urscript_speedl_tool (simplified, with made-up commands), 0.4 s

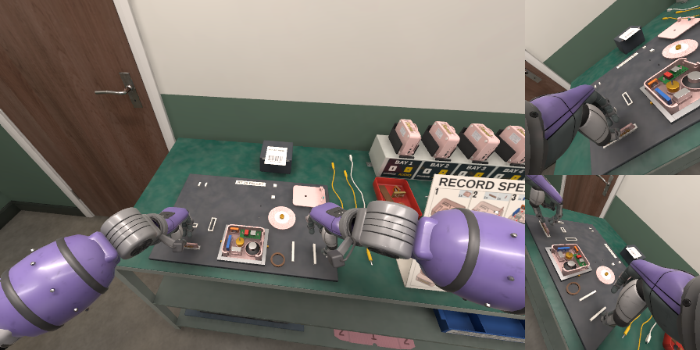R 132 488 275, 0 100 1, -38 0 93, 26, tips 15 18 125, 15 75 125, 6 44 74, -10 40 66. L -211 558 321, 0 100 0, -12 0 -99, 10, tips 15 -35 123, 23 -60 124, 6 -60 125, -10 -40 65. Base. Head 5 45. Camera 623, 0 70 71, 100 0 0

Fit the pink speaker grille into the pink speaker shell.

right: speedl(in_tool([0.000, 0.000, 0.000, 0.00, 0.00, 0.00]), a=5)
right: rq_move(184)
right: set_thumb([0.000, 0.000, 0.000])
right: set_index([0.000, 0.000, 0.000])
right: set_middle([0.000, 0.000, 0.000])
right: set_ring([0.000, 0.000, 0.000])
left: speedl(in_tool([0.001, -0.001, 0.012, 0.00, 0.00, 0.00]), a=5)
left: rq_move(212)
left: set_thumb([0.002, -0.001, 0.001])
left: set_index([0.000, 0.000, 0.000])
left: set_middle([0.000, 0.000, 0.000])
left: set_ring([0.000, 0.000, 0.000])
set_base([0.000, 0.000, 0.000])
set_head([0.00, 0.00])
